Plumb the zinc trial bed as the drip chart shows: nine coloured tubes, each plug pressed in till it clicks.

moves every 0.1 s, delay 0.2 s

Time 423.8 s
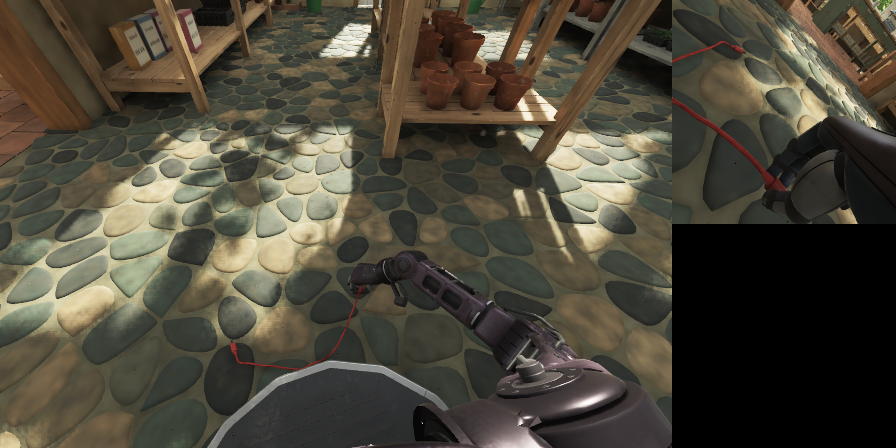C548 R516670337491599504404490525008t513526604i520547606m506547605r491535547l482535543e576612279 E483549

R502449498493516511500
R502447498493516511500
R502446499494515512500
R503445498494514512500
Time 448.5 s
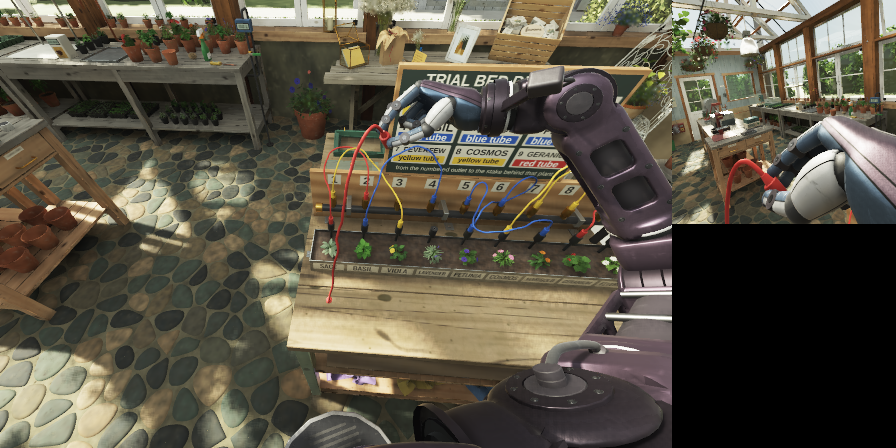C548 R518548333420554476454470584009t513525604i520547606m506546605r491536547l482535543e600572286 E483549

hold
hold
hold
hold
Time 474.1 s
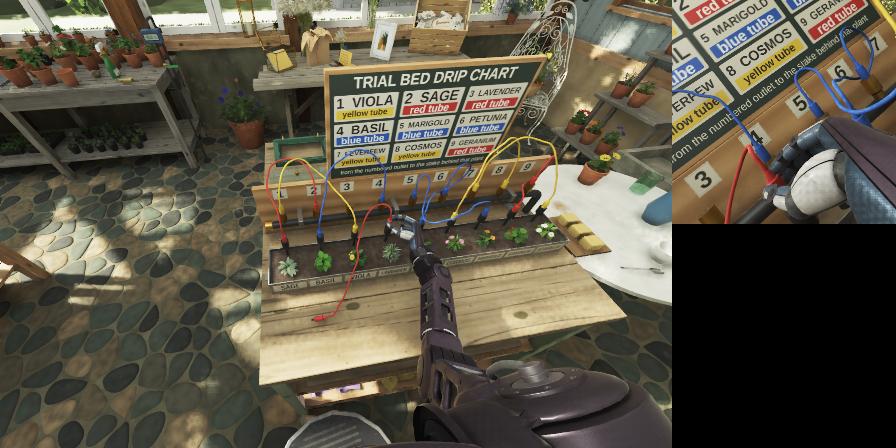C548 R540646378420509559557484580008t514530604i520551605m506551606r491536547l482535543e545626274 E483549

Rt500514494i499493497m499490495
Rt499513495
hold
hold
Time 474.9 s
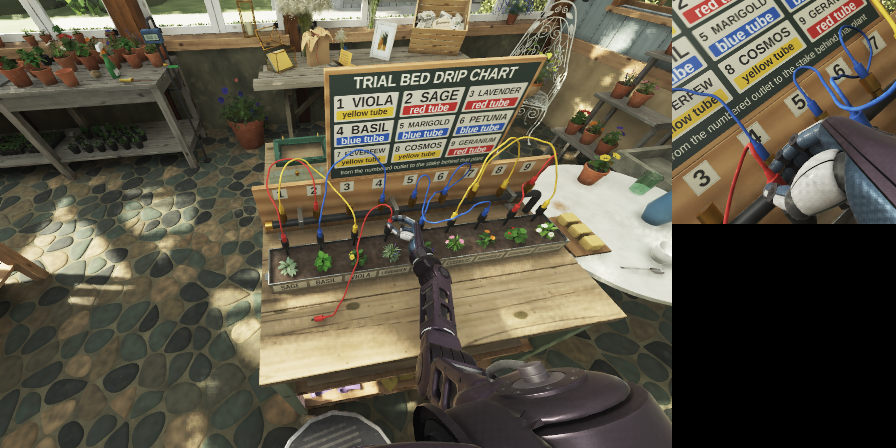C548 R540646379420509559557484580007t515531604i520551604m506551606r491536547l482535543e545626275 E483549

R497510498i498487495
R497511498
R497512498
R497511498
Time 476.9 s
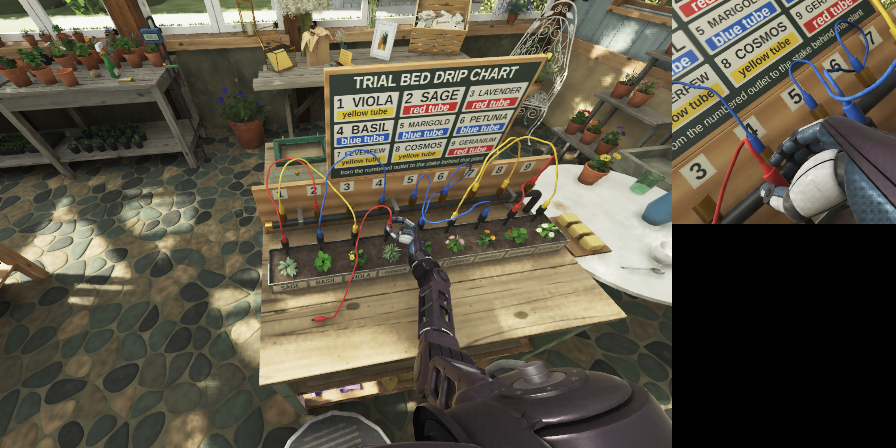C548 R540649378420509559557484580016t518529603i523559605m507558606r491536547l482535543e544625275 E483549

R520487468499499496500m499499499e524506462
R517484460498497493500r500500502l500500501e532504452
R514483454497496491500l501500501
R510486454496495487500r500500502l501500501
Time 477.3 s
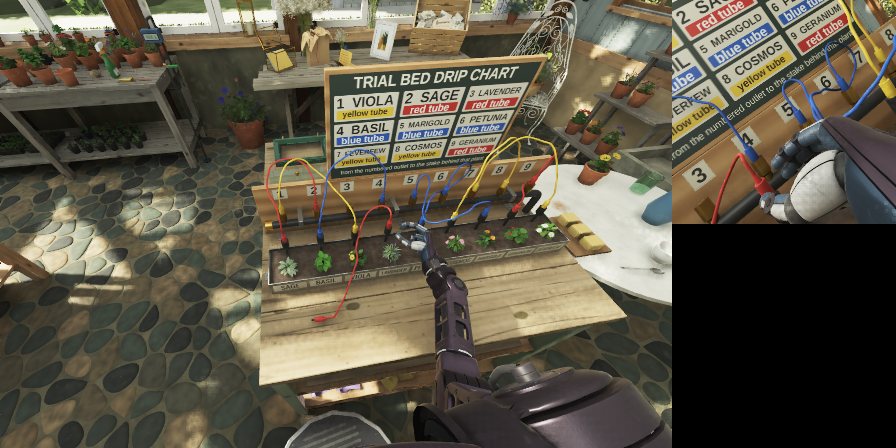C548 R548645367420513558556483581022t513522604i520558605m506557605r491534552l482533547e550628264 E483549

R508490457495493484500r500500502l500500501
R506495463494492483500l500500501
R504498469494493484500r500500502l500500501
R502501477495494486500l501500501
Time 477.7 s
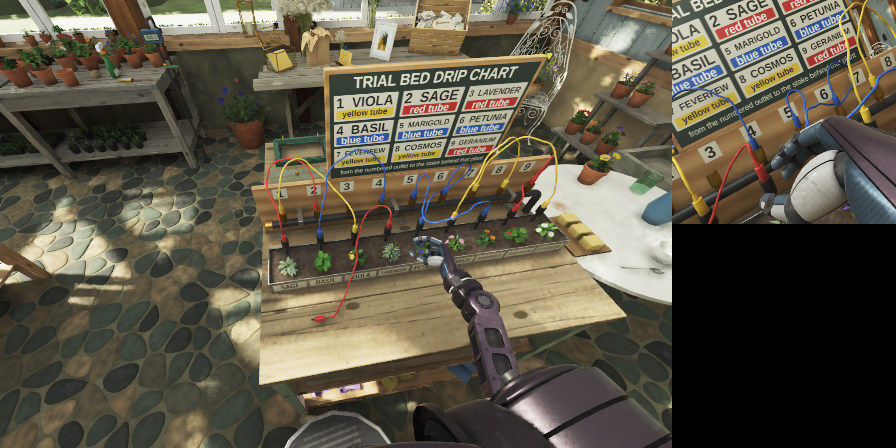C548 R552641350420532551546479586023t513522604i520557605m506557605r491534554l482533548e565625245 E483549

R500502482496495488500e527481488
R500502488497496491500l500500501e521485494
R500501492498497494500l500500501e514489497
R500500497499498497500e506495499
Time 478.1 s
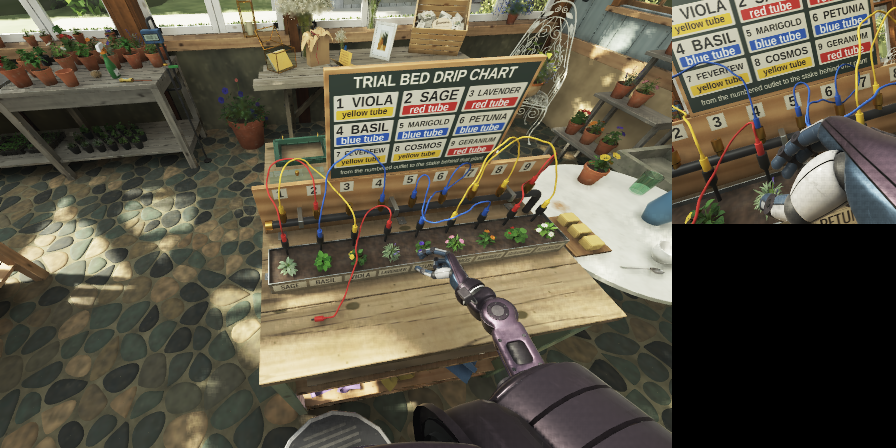C548 R553642340424550542535477591023t513522604i520557605m506557605r491534556l482533549e579617236 E483549

hold
R498500500
hold
hold
B501504500
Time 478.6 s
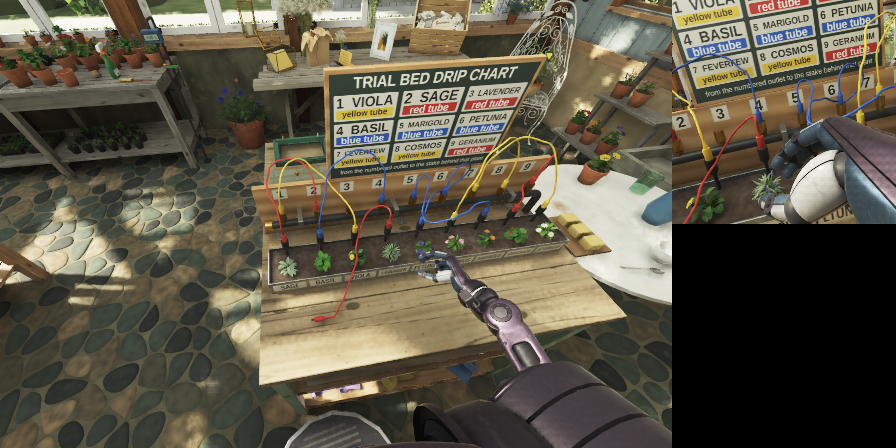C548 R554642339425553540532477592023t513522604i520557605m506557605r491534556l482533550e582614235 E483549

B502516500
B505532500
B507545500
B507551500
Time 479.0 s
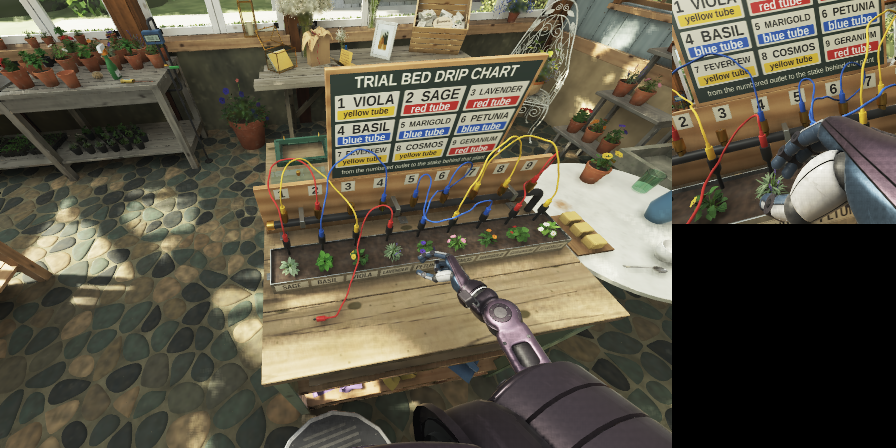C548 R552643339425553540532477592023t513522604i520557605m506557605r491534556l482533550e581614235 E483549

B507548499
B506538499
B503522500
hold
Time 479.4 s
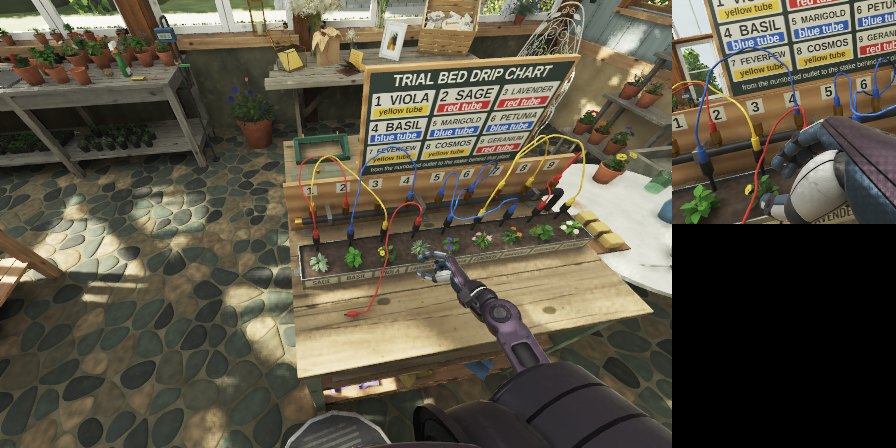C548 R554642339425553540532477592023t513522604i520557605m506557605r491534556l482533550e587614236 E483549

hold
hold
hold
R495499500500500499500
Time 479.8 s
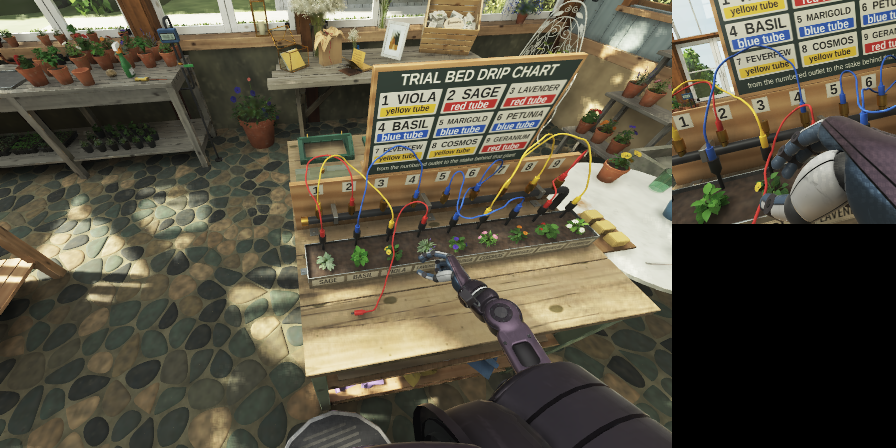C548 R554642339425553540533477592023t513522604i520557605m506557605r491534556l482533550e581614235 E483549

hold
hold
hold
hold
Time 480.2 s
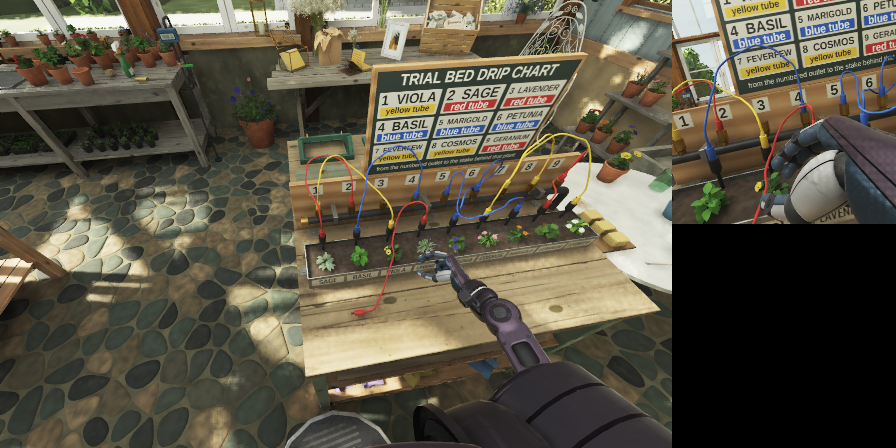C548 R554642339425553540532477592023t513522604i520557605m506557605r491534556l482533550e583614235 E483549

hold
hold
R495500499499499497500
R491500497498498494500
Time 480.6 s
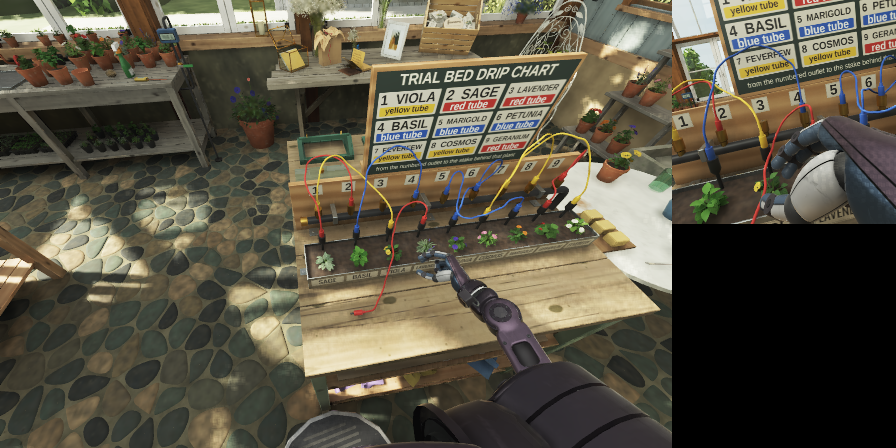C548 R554642339425553540532477592023t513522604i520557605m506557605r491534556l482533550e582614235 E483549

R483501495496496490500
R478501493495494487500
R474502492494493484500
R473502492494493482500
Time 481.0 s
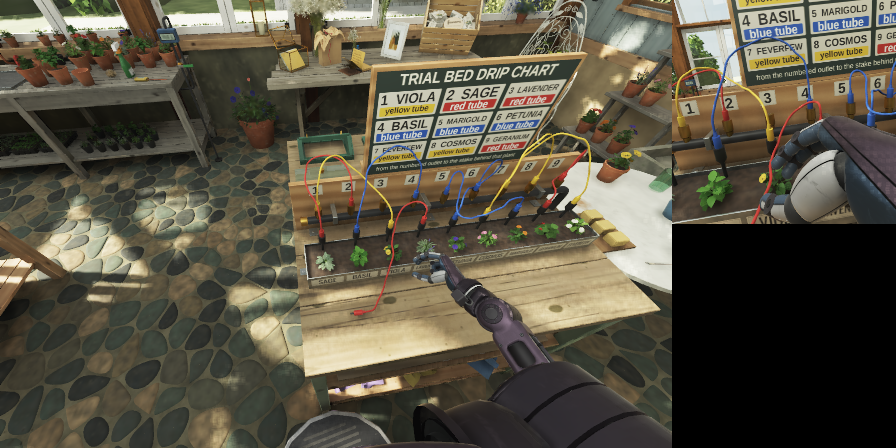C548 R551643338428560536528477593023t513522604i520557605m506557605r491534556l482533550e585612236 E483549

R474504492494493482500
R474505492494493482500
R473507492494493482500
R473508492494493482500
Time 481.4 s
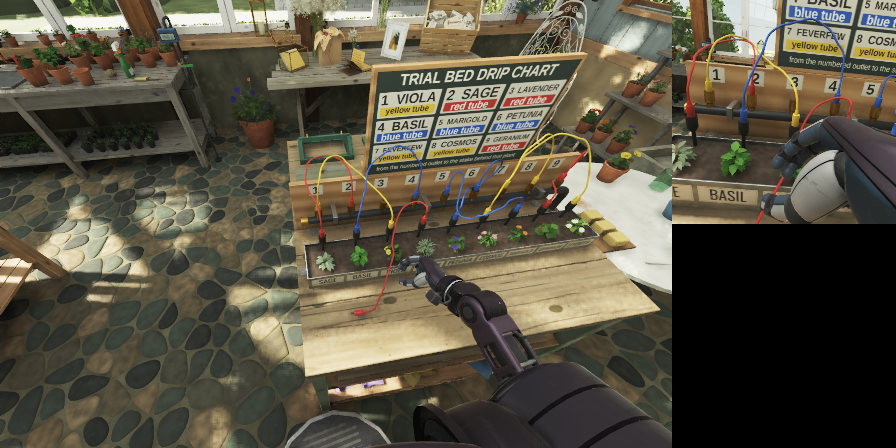C548 R540645334443579523512481597023t513522604i520557605m506557605r491534556l482533550e580616236 E483549

R473510491493493482500
R473512491493493482500
R473515492494493482500
R474519492494493483500
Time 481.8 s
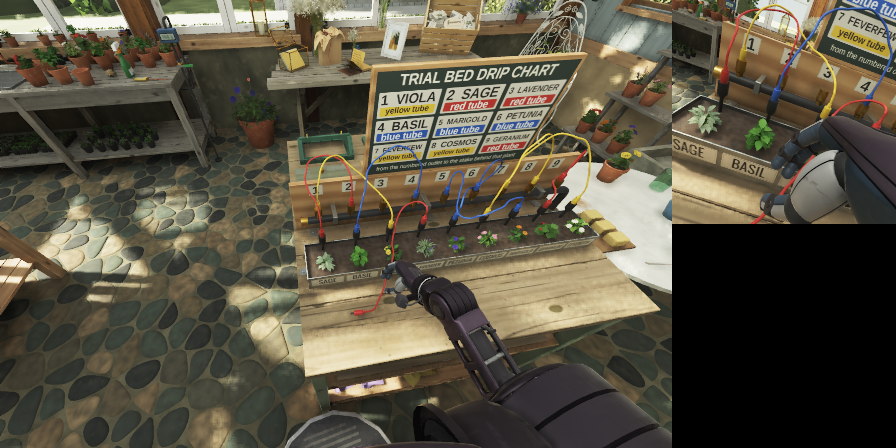C548 R530649330463592511499488599023t513522604i520557605m506557605r491534556l482533550e574621240 E483549

R476524492494494485500
R480527493495495487500
R486526496497497491500
R493521498
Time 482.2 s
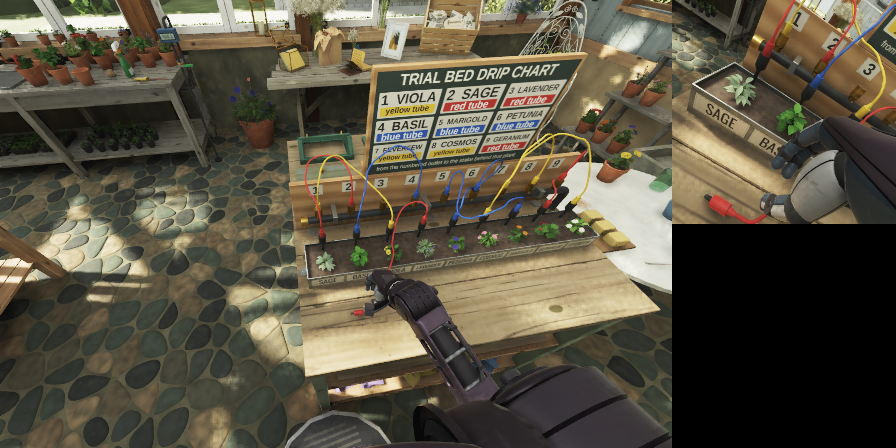C548 R522658326484599501489497599023t513522604i520557605m506557605r491534556l482533550e566625245 E483549

R497512499
R499505499
R499501500500499500500
R499500500
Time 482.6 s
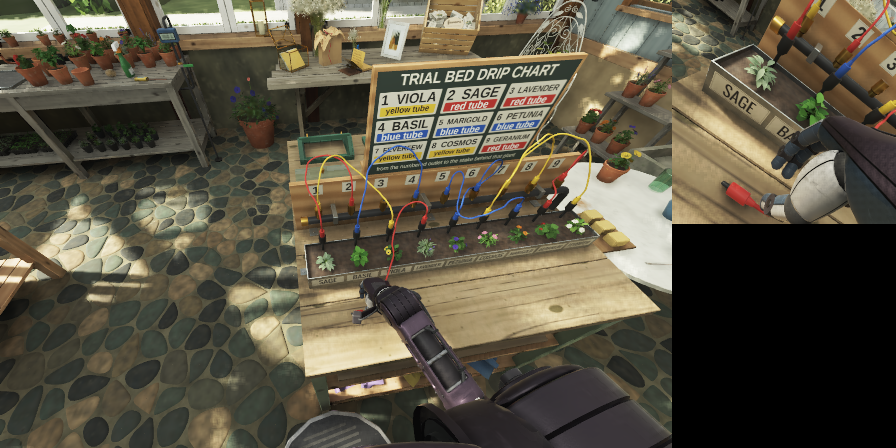C548 R519665325490599499487500599023t513522605i520557605m506557605r491534556l482533550e562627245 E483549

hold
hold
R497509499t500503500i500498500m500499500
R494519498t500508498i499496499m500497499r500500498l500500499
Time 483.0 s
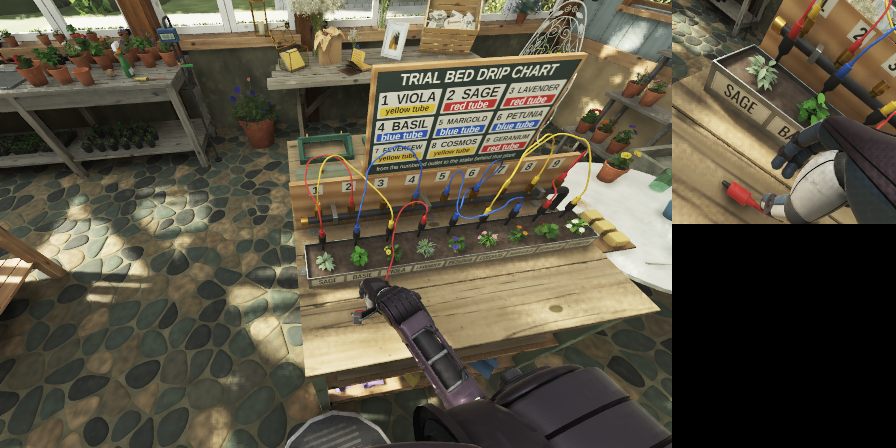C548 R519665325490599499486500599023t513522604i520557605m506557605r491534556l482533550e562626245 E483549

R493525498t500503500i500498500m500499500r500499500l501500500
R494524498t500507498i499496499m500496499r500500499l500500499
R495521499t499500500i500499500m500499500r500500501l501500500
R497517499t500496501i500500501m500500501
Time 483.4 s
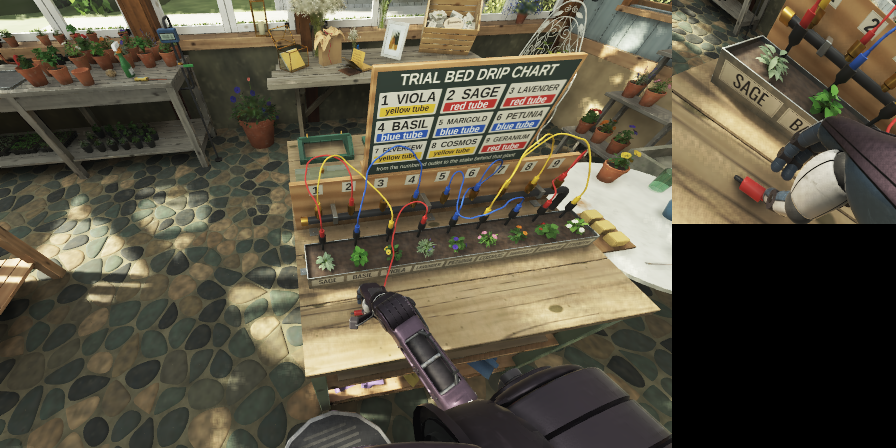C548 R518672325490599498486500599015t513527604i520555605m506555605r491534555l482533550e560627245 E483549

R498513500i501501501l500500501
R498510500t500497501
hold
hold
